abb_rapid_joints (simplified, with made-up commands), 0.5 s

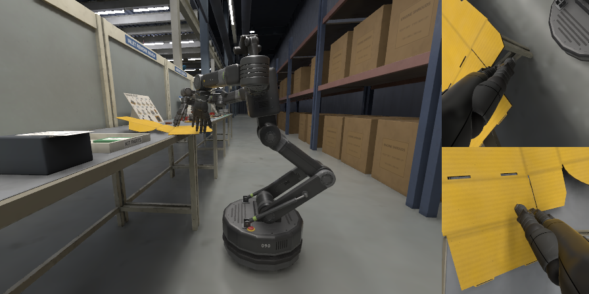R joints 86 43 -68 84 82 -90 -16, 545 -242 852, -23 -34 -91, 53 74 -41, 30, tips 56 104 74, 27 143 97, 5 156 99, -17 145 97, -41 124 84. L joints 89 87 -80 136 91 -71 -41, 335 308 842, 18 37 -91, -9 93 36, 28, tips 55 -104 74, 26 -140 101, 5 -153 103, -17 -145 97, -40 -123 85. Torso joints 191. Base. Camera 137 1257 938, 10 -98 -18, -99 -10 -2
T_ROB_R: MoveAbsJ [86.0,42.8,-68.3,84.2,82.5,-89.5,-16.0], v10, fine, tool0;
T_ROB_R: g_MoveTo 30.3;
T_ROB_R: Set_thumb [55.8,104.2,73.9];
T_ROB_R: Set_index [27.0,143.3,97.1];
T_ROB_R: Set_middle [5.0,155.7,99.1];
T_ROB_R: Set_ring [-17.4,144.8,97.4];
T_ROB_R: Set_little [-40.5,123.9,84.2];
T_ROB_L: MoveAbsJ [89.0,86.9,-80.5,136.2,90.7,-70.9,-41.2], v10, fine, tool0;
T_ROB_L: g_MoveTo 27.5;
T_ROB_L: Set_thumb [55.2,-104.0,74.3];
T_ROB_L: Set_index [26.1,-140.2,101.0];
T_ROB_L: Set_middle [5.1,-152.9,102.6];
T_ROB_L: Set_ring [-17.4,-144.5,97.1];
T_ROB_L: Set_little [-39.7,-123.2,84.9];
Set_torso [190.8];
Set_base [0.0,0.0,0.0];

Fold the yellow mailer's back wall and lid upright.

T_ROB_R: MoveAbsJ [84.7,51.5,-67.7,97.0,82.3,-90.3,1.5], v150, fine, tool0;
T_ROB_R: g_MoveTo 27.0;
T_ROB_R: Set_thumb [56.0,104.4,74.2];
T_ROB_R: Set_index [26.3,142.7,96.9];
T_ROB_R: Set_middle [5.2,148.4,106.5];
T_ROB_R: Set_ring [-17.9,144.3,98.0];
T_ROB_R: Set_little [-40.6,124.3,84.1];
T_ROB_L: MoveAbsJ [89.2,83.2,-79.2,131.5,86.4,-72.8,-25.1], v80, fine, tool0;
T_ROB_L: g_MoveTo 28.2;
T_ROB_L: Set_thumb [55.0,-104.4,74.7];
T_ROB_L: Set_index [26.4,-143.1,97.2];
T_ROB_L: Set_middle [3.7,-153.4,101.9];
T_ROB_L: Set_ring [-17.9,-145.1,97.6];
T_ROB_L: Set_little [-39.8,-123.3,84.7];
Set_base [0.0,-0.1,0.0];
